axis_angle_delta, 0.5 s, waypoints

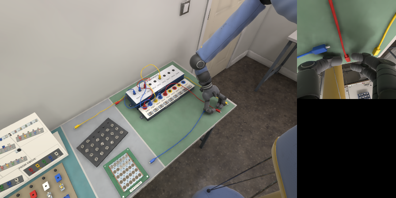R 215 -558 15, -51 27 -82, -70 -68 21, 21, tips 0 -22 159, 15 21 160, -15 21 160. Base. Camera 494 119 921, 15 -60 -79, -98 -20 -4

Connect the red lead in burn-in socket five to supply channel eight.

position: -0.8 0.6 -0.7; gripper: 2.0; thumb: 0.0 0.0 0.0; index: 0.0 0.0 0.0; middle: 0.0 0.0 0.0
base: 0.0 0.0 0.0
